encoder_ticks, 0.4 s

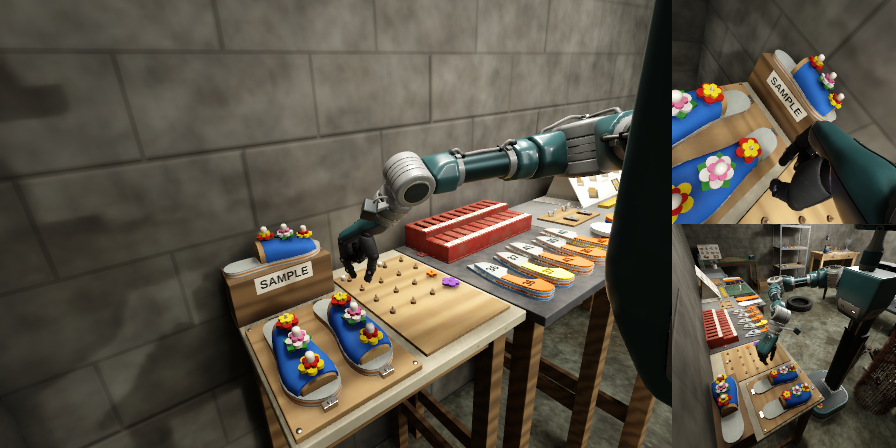R joints 76 33 -88 107 48 -64 54, 539 32 119, 0 0 -100, 88 47 0, 9, tips 15 29 124, 15 64 125, 6 43 74, -9 40 65, -21 39 60. Torso joints 723. Base. Camera 39 289 419, 87 -38 -32, -42 -90 -10
2911,2419,1045,3267,2593,1321,2660,9,15,29,124,15,64,125,6,43,74,-9,40,65,-21,39,60,723,0,0,2048

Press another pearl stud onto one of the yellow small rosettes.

2904,2423,1063,3167,2557,1278,2752,9,15,30,124,15,64,125,6,43,74,-10,41,66,-21,39,59,723,0,0,2048
